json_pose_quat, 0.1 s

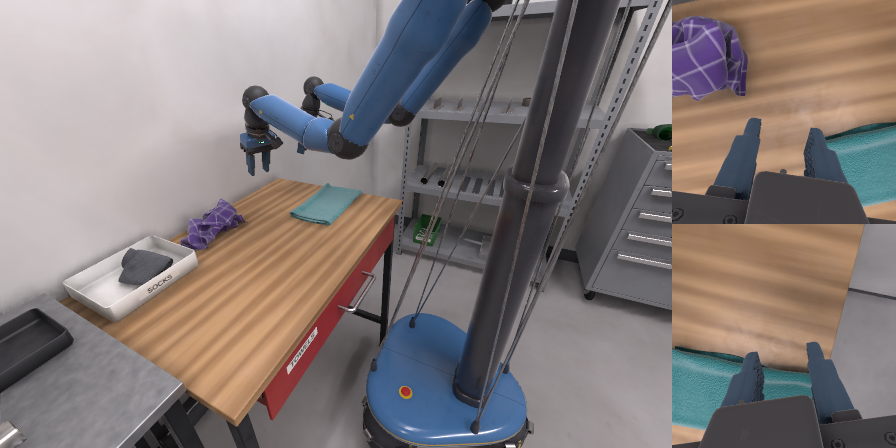R 648 -147 1025, 26 11 -96, 38 -92 -1, 41. L 648 106 1027, 26 -9 -96, -37 -93 -1, 41. Base. Camera -38 808 1361, 43 -75 -50, -88 -48 -4
{"right": {"position": [0.648, -0.147, 1.025], "rotation": [0.032, -0.971, -0.191, -0.138], "gripper": 0.041}, "left": {"position": [0.648, 0.106, 1.027], "rotation": [0.021, 0.973, -0.187, 0.136], "gripper": 0.041}, "base": [0.000, 0.000, 0.000]}

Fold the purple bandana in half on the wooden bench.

{"right": {"position": [0.648, -0.143, 1.026], "rotation": [0.029, -0.971, -0.192, -0.137]}, "left": {"position": [0.648, 0.110, 1.027], "rotation": [0.024, 0.973, -0.186, 0.137]}, "base": [0.001, 0.029, 0.000]}
